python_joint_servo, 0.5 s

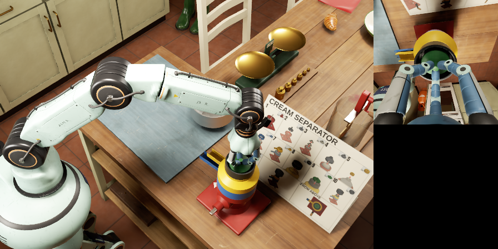R joints 51 40 63 5 72 76, 391 -482 270, 1 -1 -100, -63 -78 0, 8, tips 0 -12 146, 10 6 145, -11 6 146. Torso joints 302. Base. Camera -224 -810 1303, 46 41 -78, 66 -75 0
arm.servo_j([0.897, 0.694, 1.104, 0.087, 1.265, 1.334])
arm.gripper.move(0.008)
arm.move_thumb(0.000, -0.012, 0.146)
arm.move_index(0.010, 0.006, 0.145)
arm.move_middle(-0.011, 0.006, 0.146)
torso.move(0.302)
base.move(0.000, 0.000, 0.000)

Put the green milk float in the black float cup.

arm.servo_j([0.895, 0.709, 1.135, 0.088, 1.218, 1.332])
arm.gripper.move(0.000)
arm.move_index(0.009, 0.006, 0.145)
arm.move_middle(-0.009, 0.006, 0.146)
